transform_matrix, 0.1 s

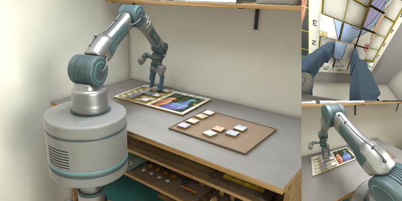R 709 140 58, -1 20 -98, 4 98 20, 46. Base. Camera -933 -969 652, 78 53 -33, 56 -83 0
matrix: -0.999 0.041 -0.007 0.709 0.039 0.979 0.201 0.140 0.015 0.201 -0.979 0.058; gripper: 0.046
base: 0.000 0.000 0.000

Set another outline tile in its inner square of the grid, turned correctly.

matrix: -0.998 0.065 0.006 0.716 0.065 0.978 0.200 0.150 0.007 0.200 -0.980 0.056; gripper: 0.040
